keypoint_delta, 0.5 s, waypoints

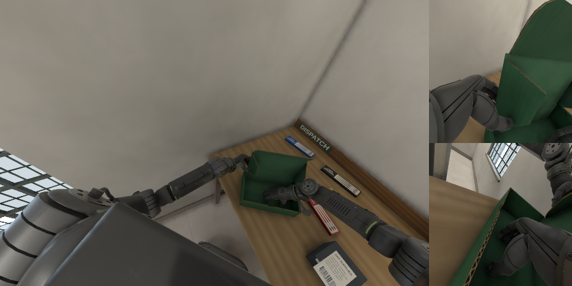R 283 716 234, -3 100 -4, -95 -1 32, 50, tips 12 7 104, 18 69 105, 3 69 104, -10 71 102, -23 73 92. L 177 603 366, 77 62 -16, -21 1 -98, 35, tips 10 -10 104, 18 -58 106, 3 -57 105, -10 -58 102, -23 -62 92. Base. Head 24 49. Camera 730, 0 76 65, 100 0 0

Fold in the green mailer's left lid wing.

R501507499495501499504501496t501503501i500501500m500500501r500500500l500500500 L508498499502500510498501492t503499500i500506499m500509500r500509500l500510500 B500500500
